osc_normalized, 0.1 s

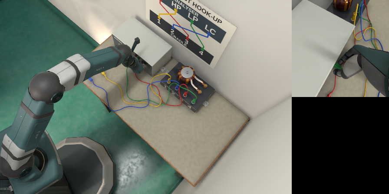R 676 204 48, 16 65 -74, 19 -76 -63, 12, tips 14 28 124, 15 67 126, 7 44 67. Camera 427 -319 1087, 18 30 -94, 84 -54 -2

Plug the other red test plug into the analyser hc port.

[-0.007, -0.013, 0.018, 0.000, 0.000, -0.007, 0.75, 0.000, 0.000, 0.000, 0.000, 0.000, 0.000, 0.000, 0.000, 0.000]
